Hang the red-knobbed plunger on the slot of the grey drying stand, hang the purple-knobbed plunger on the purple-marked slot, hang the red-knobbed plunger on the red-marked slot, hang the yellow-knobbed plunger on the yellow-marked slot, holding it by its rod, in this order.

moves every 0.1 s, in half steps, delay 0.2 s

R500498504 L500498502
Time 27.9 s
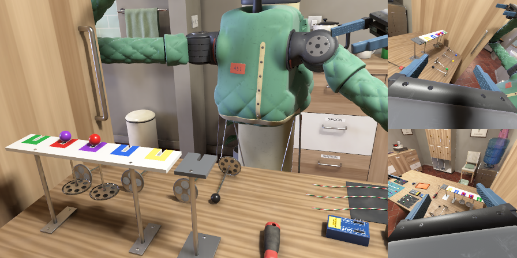C523 R462483497510526404404478484110e373549595 L580529434403523506502484599110e688626460

hold
L496496502
L492496503
L488496501502498500500
L484496501e491494491
L480494500502498498500e489492485
L474494500504496498500e487490483
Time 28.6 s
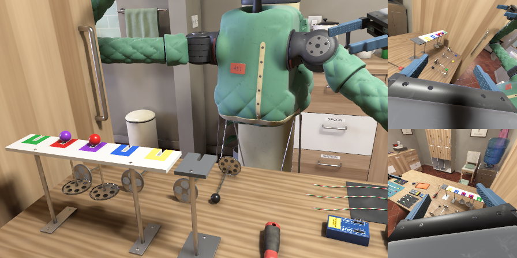C523 R462483497510526404404478484110e373549595 L578529433403523505501483599110e688625460

L470494498504496498500e486488481
L466494499504496498500e486486479
L462494499506494498500e486484479
L458494499506494498500
L456494499504494498500
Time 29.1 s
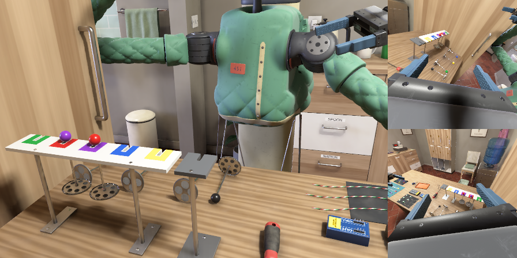C523 R462483497510526404404478484110e373549595 L570528432403525503497479598110e685622455

L452494500504494498500
L450494500506492498500
L448494500506492498500
L444492502506492500500e478472472
L442494503506492500500e484468473
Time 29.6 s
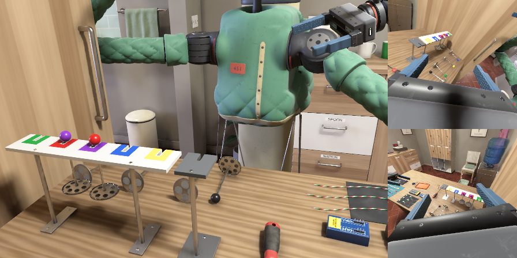C523 R462483497510526404404478484110e373549595 L557528431404528498491474596110e681615449

L444496504504490498500e484466473
L444496504504490498500e478466472
L442496506504490500500e476464472
L442498506504490500500e480460473
L444498508504490500500e482458475
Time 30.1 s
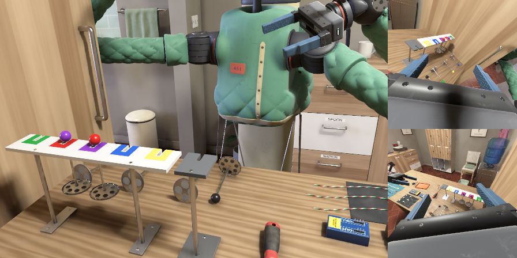C523 R462483497510526404404478484110e373549596 L540527431405530492482470594110e677605441

L444498508502490500500e482456475
L447500510502492500500e484456477
L449502510502492502500e484456479
L453502510500490502500e486454481
L455504512500490502500e484454481
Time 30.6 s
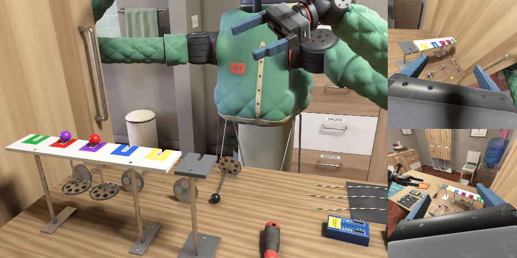C523 R462483498510526404404478484110e373549596 L524528433406530484474467591110e672592434

L457504511500492502500e487454483
L461508509500492502500e491452487
L463508509500492502500e493452487
L467510511500494504500e491452491
L469510508500494504500e497450492
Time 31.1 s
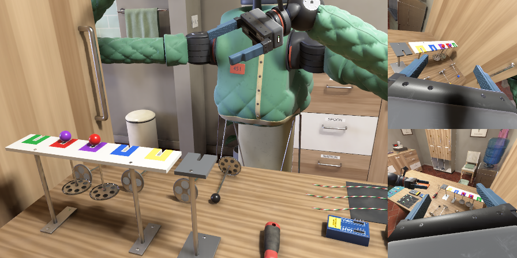C523 R462483497510526404404478484110e373549595 L511530435407529476467466588110e670578429

L473510508498494502500e493450492
L477512508498496502500e496454494
L480512506500496504500e500460496
L484512505500496504500e500458498
L488514505e500460500
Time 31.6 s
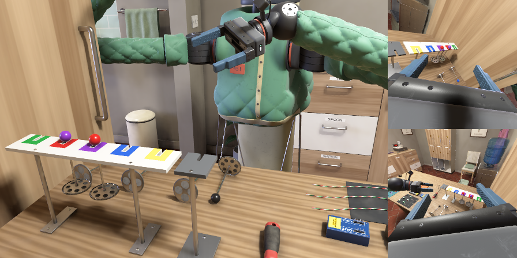C523 R462483498510526404404478484110e373549595 L502534437408525471463465586110e669561427

L490512505498498502500e502454502
L492514503498498502500e504460502
R502498502 L494514502500498502500e500466502
L494512500500498502500e500464502
L498514500e500466504
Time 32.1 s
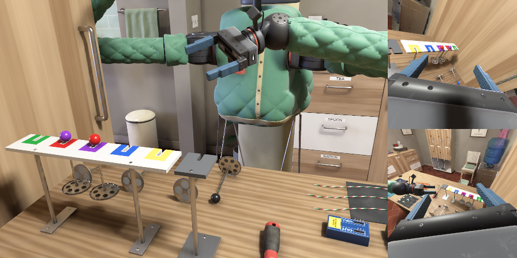C523 R462483498510526404404478484110e373549596 L499539437408523469462465586110e670551428

L500512500500498502500e502468504
L502510500e500472504
L502510500e500480502
L502510500e500480502
L504508500e502478504
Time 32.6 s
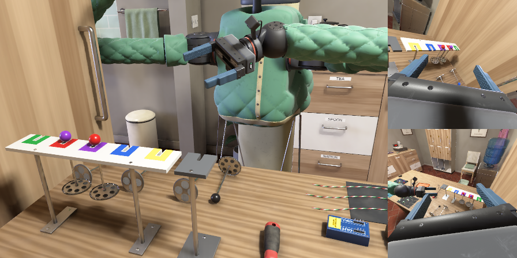C523 R462483498510526404404478484110e373549595 L498543437408522467461464585110e672541429

L504508500e502486502
L504506500500500502500e500486502
L504504500e500486502
L506504500e498492502
L504502502e498496500
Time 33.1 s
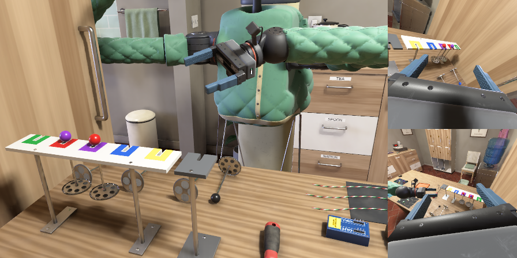C523 R462483497510526404404478484110e373549595 L499545436408521467462464585110e673536430

L502500502e496496498
L502500502
hold
hold
hold
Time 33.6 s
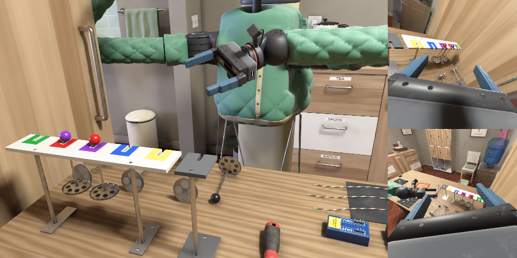C523 R462483497510526404404478484110e373549595 L499546436408521467462464585110e673534431

hold
hold
L502496502
L504494504
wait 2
L498500500500498500495
L484508499500494496500
L468520497497488492484
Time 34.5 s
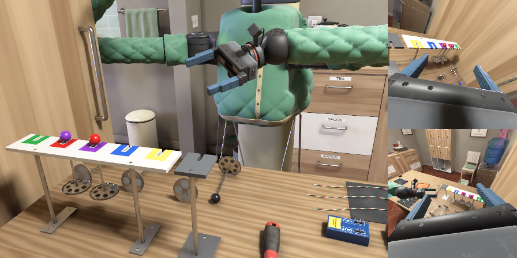C523 R462483498510526404404478484110e373549595 L499546436408521467462464585110e674534431

L447534492497480488500e407486465
L433544487497472484486
L417550486496468480500
L409558487496464478486e323480466
L411558487496462478500e318480478
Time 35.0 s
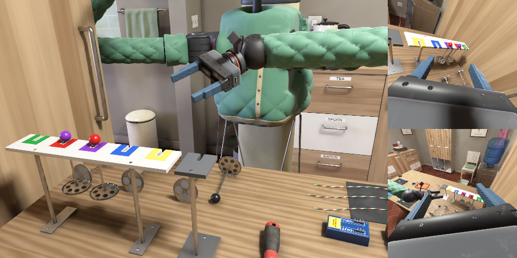C523 R462483497510526404404478484110e373549595 L486555434418530451444471577080e646530422

L411556487494462480486e321488488
L413558487494462480500e321494500
L413558487496462478489e318502512
L423550490496466480500e345510518
L433544493497472482495e362512525
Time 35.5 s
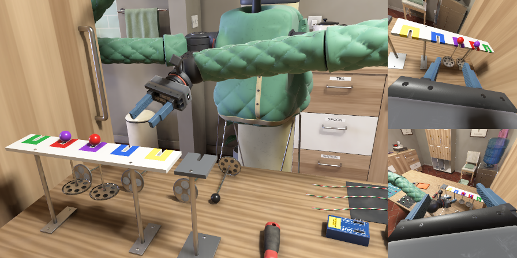C523 R461483498510526404404478484110e373549595 L462571429443540428419485556052e607526419

L453532494497478488500
L468520497497484492500
L484508499
L498500500500498498500
hold
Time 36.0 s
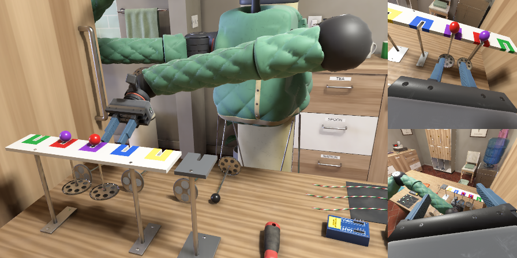C523 R461483498510526404404478484110e373548594 L446582427469545416406500535036e576528424

hold
L501508486
L502522468
L502530450
L499530442500502502500
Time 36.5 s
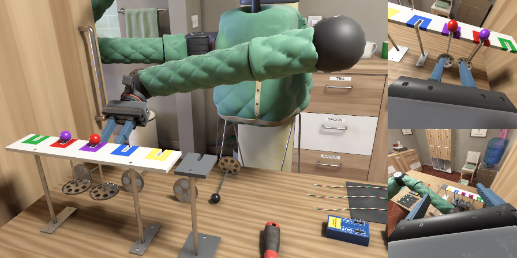C523 R462483498510526404404478484110e373548595 L445583426470545416406501534036e575529425

L496520444e502522496
L492508450e498514498
L489498459e492510501
L489498467
L495498482
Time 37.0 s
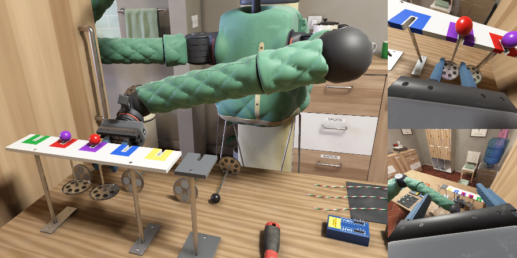C523 R462483498510526404404478484110e373548595 L443591410469545416406500535036e578534423

L502498494
L504496500
L504496502500500500464
L502496502
hold
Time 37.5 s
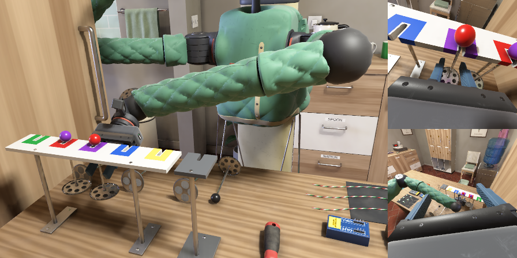C523 R462483498510526404404478484110e373548595 L442591406469545416406500535036e578534423

hold
hold
hold
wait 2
L507490515
L514482531
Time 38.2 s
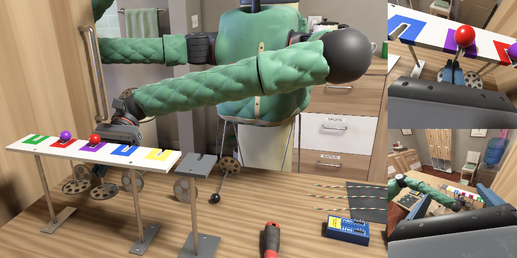C523 R462483498510526404404478484110e373548595 L442591406469545416406500535004e578534423

L524482550
L535486557e502498500
L557490536e528494494
L583494506e563496485
L596496476e585502481
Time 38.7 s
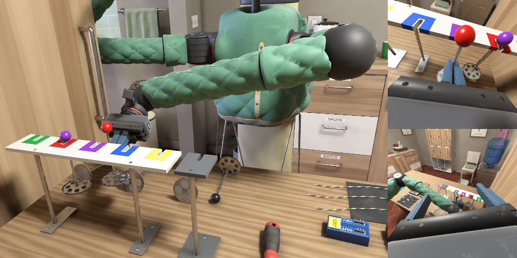C523 R461483498510526404404478484110e373548594 L450588417469545416406500535004e582531422

L599498462e593504483
L595500458e591506487
L593500459e592508491
L595500458e596508495
L595500460e598508498
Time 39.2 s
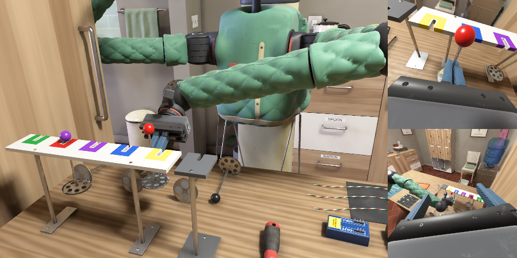C523 R462483497510526404404478484110e373548595 L473588409469545416406500535004e604530419

L591498461e592510503
L587498461e591512505
L570498470e567508507
L551500480
L527500492
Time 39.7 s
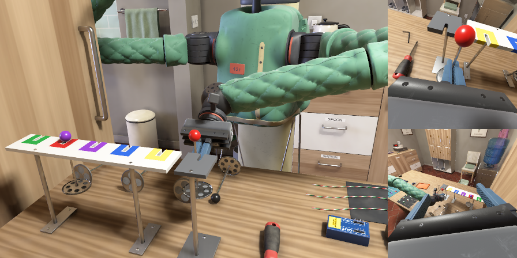C523 R462483498510526404404478484110e373549595 L497589399469545416406500535004e632531419

L510498497
hold
hold
L497496486
L492496471
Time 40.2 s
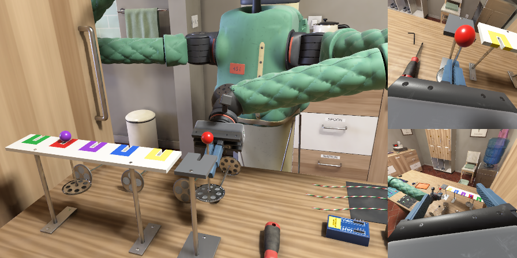C523 R461483498510526404404478484110e373549595 L502589397469545416406500535004e639532420

L489498467
L489500467e484502497
L490500469
L492498471
L497502482
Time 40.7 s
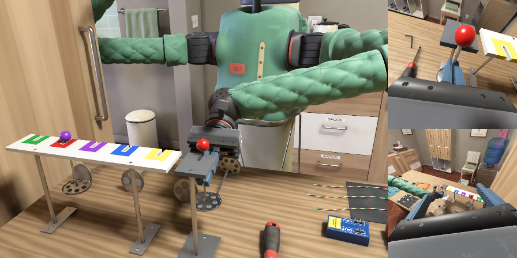C523 R462483497510526404404478484110e373549595 L499589388469545416406500535004e638532420

L501506490
L502504498
hold
hold
hold
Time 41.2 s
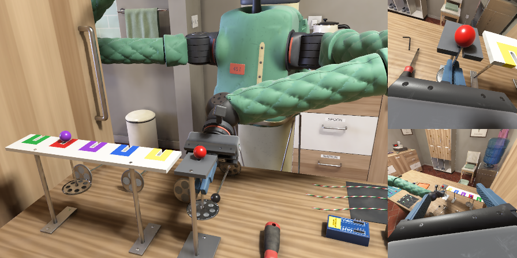C523 R462483498510526404404478484110e373549595 L498591385469545416406500535004e637534419

L502498502500500500532
hold
hold
hold
hold
hold
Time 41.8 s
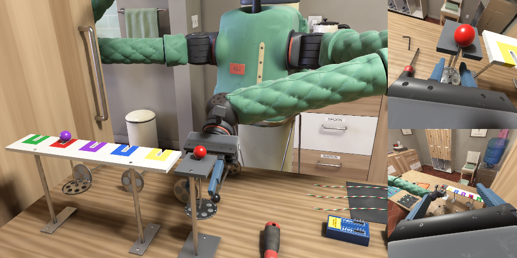C523 R462483498510526404404478484110e373549595 L498591385469545416406500535036e637534419

L507496511
L517494533e500500500
L516492557e496496500
L508490580e484498497
L478492580e447496494
L439492561e411496491
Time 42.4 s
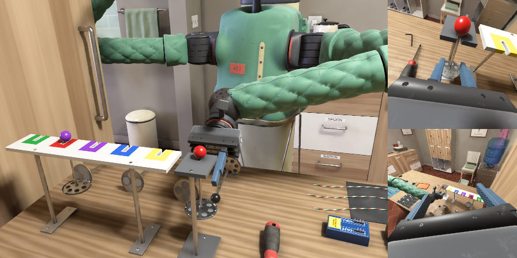C523 R462483498510526404404478484110e373549595 L500590394469545416406500535036e638533420

L409496545e387502491
L401494540e381502495
L405492538498500502500e384504501
L403492540498500502500e384506505
L407490537e390510509
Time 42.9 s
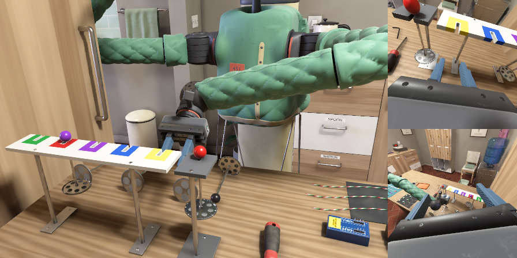C523 R461483497510526404404478484110e373549595 L479589409469545416406500534036e616531418

L405492538e389510515
L405494538e393508518
L403494538498500502500e388512525
L405492538e398512526
L407492537e400516530
